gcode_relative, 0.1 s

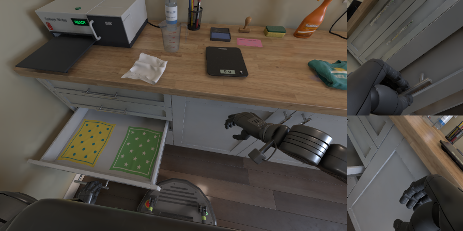R 377 -177 828, 15 9 -98, 83 53 18, 28, tips 15 25 125, 21 69 125, 4 69 125, -12 69 122, -28 71 109. L 125 427 505, 62 9 -78, -78 -8 -62, 1, tips 15 -42 123, 20 -56 126, 4 -60 125, -12 -64 122, -28 -54 109. Base. Head 8 50. Camera 123 11 1288, 54 9 -84, 14 -99 -2

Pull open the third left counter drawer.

T1 G91 G1 X0.0 Y0.0 Z0.0 A0.0 B0.0 C0.0 S28.8
T2 G91 G1 X-2.5 Y0.1 Z0.0 A0.0 B0.0 C0.0 S0.0
